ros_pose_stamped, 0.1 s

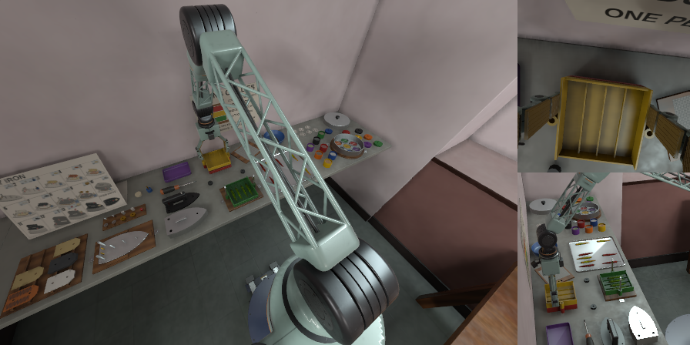R 933 39 51, 0 0 -100, -3 -100 0, 147. Base. Head -28 49. Camera 49 174 838, 58 -31 -75, -47 -88 0
pose: {position: {x: 0.9327, y: 0.0389, z: 0.0509}, orientation: {x: -1.000, y: 0.014, z: 0.002, w: 0.002}}
gripper: {position: 0.1470}
base: {forward: 0.0000, left: 0.0000, turn_left: 0.000}
head: {pan: -0.485, tilt: 0.850}

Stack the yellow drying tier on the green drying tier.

pose: {position: {x: 0.9323, y: 0.0389, z: 0.0563}, orientation: {x: -1.000, y: 0.015, z: 0.001, w: 0.001}}
gripper: {position: 0.1395}
head: {pan: -0.482, tilt: 0.848}
